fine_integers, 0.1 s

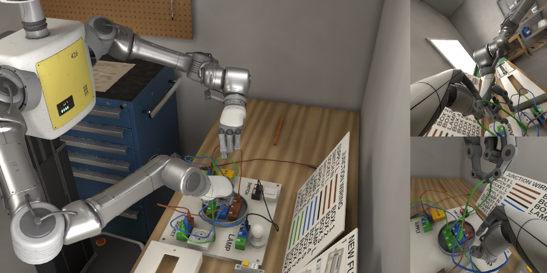R 605 -56 142, -22 29 -93, 79 61 0, 14, tips 15 29 134, 17 72 136, 7 47 80, -11 43 71. L 625 -14 270, 8 -33 -94, -20 92 -34, 0, tips 19 -46 123, 20 -58 124, 7 -49 67, -11 -47 60. Base. Camera 912 -895 966, -30 77 -56, 94 35 -3
60458,-5604,14221,-12334,-25154,-2336,1420,1505,2928,13427,1651,7213,13563,652,4722,8031,-1105,4310,7131,62497,-1358,27021,-3350,30383,-5280,0,1882,-4581,12276,1976,-5768,12380,664,-4857,6732,-1065,-4698,6013,0,0,0

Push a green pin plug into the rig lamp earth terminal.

60469,-5631,14202,-12335,-25153,-2335,1435,1523,2914,13440,1630,7219,13561,621,4741,8080,-1110,4356,7058,62497,-1360,27025,-3351,30381,-5297,41,2082,-6185,11484,2216,-4395,11573,663,-4860,6726,-1064,-4705,6015,1,-2,0
